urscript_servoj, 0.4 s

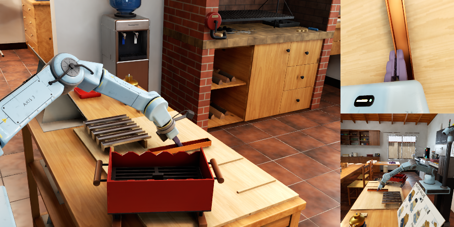R joints -40 67 -40 69 -126 -30 4, 771 222 38, 55 -3 -84, -6 -100 0, 2. Torso joints 483. Base. Camera 123 -796 657, 47 79 -38, 87 -50 4
servoj([-0.6941, 1.1777, -0.7048, 1.1986, -2.2034, -0.5178, 0.0746])
rq_move(248)
set_torso([0.483])
set_base([0.000, 0.000, 0.0000])

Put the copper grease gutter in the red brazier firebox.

servoj([-0.7314, 1.0408, -0.7000, 1.4174, -2.2326, -0.4510, 0.0402])
rq_move(255)
